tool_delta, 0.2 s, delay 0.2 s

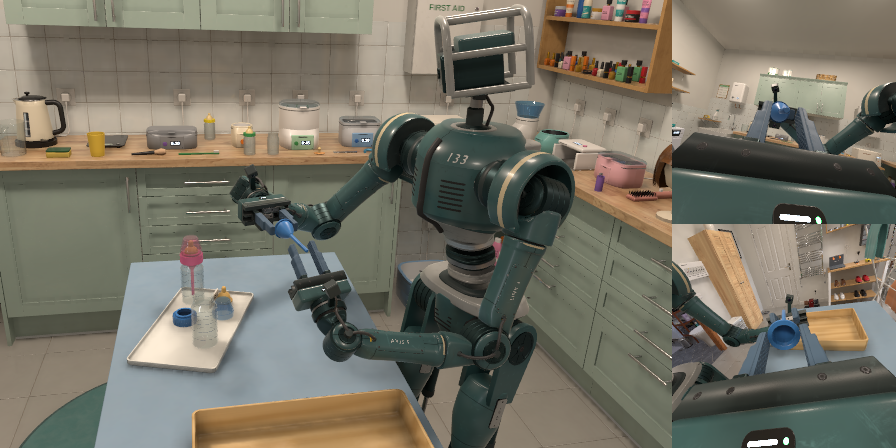R -97 478 1236, 49 9 -86, -87 1 -50, 43. L -47 493 1152, -40 -60 69, 86 -1 50, 33. Base. Camera 774, 1 35 94, 100 -4 0

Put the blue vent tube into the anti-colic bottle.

R496512496494489506496 L498492473505494502547
